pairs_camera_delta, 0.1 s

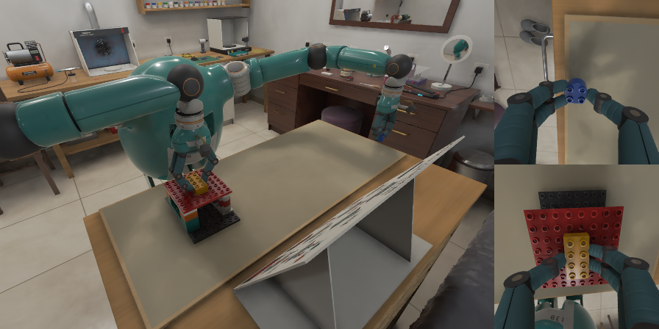R -125 39 623, -1 85 52, -81 29 -50, 25, tips 0 -21 144, 12 22 146, -12 21 146. L 480 -110 914, 5 82 57, -79 38 -48, 22, tips 0 21 145, 12 -19 146, -12 -18 146. Base. Camera 1334, -2 -83 -56

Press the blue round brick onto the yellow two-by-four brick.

R: position x=+0 y=+3 z=+1 rotation rx=+0.3 ry=-0.1 rz=+0.3 grip=-13 thumb thumb_x=+0 thumb_y=-1 thumb_z=+0 index index_x=+0 index_y=+1 index_z=+0 middle middle_x=+0 middle_y=+1 middle_z=+0 | L: position x=-11 y=-13 z=-18 grip=-15 thumb thumb_x=+0 thumb_y=-20 thumb_z=-8 index index_x=+0 index_y=+16 index_z=-6 middle middle_x=+0 middle_y=+13 middle_z=-5 | base forward=+0 left=+0 turn_left=+0.0
